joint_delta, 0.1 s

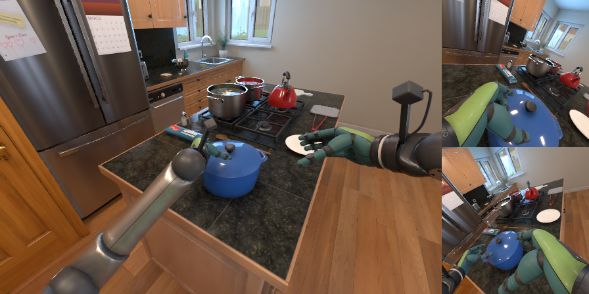R joints 26 83 -6 135 69 -54 107, 476 -245 307, 38 76 -52, 87 -49 -8, 96, tips 15 -12 123, 21 106 124, 4 106 125, -13 107 122, -28 104 102. L joints 50 8 -46 98 5 -73 106, 661 -66 194, 46 -70 -54, -84 -54 -2, 58, tips 15 2 124, 15 -99 126, 6 -44 74, -10 -41 65, -21 -39 59. Camera 138 -11 557, 83 -10 -55, -12 -99 0

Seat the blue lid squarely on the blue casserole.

R499501500500500500500500 L504543506604533424509498t500500500i500504500m500500501r500501501l500500500
